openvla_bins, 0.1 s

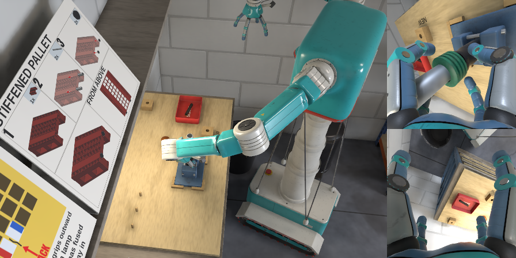R 249 -436 1770, 0 67 74, -49 65 -58, 126, tips 0 -73 123, 72 0 123, 0 72 123, -72 0 123. L -16 93 1592, 28 10 95, 39 90 -21, 63, tips 0 38 123, 38 0 123, 0 -39 123, -38 0 123. Base. Camera 1388, 0 -67 -74

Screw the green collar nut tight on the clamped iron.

128 128 128 128 128 128 255 128 128 128 128 128 128 128 128 128 128 128 128 128 128 127 128 109 107 120 128 128 128 128 128 128 128 128 128 128 128 128 128 128 128
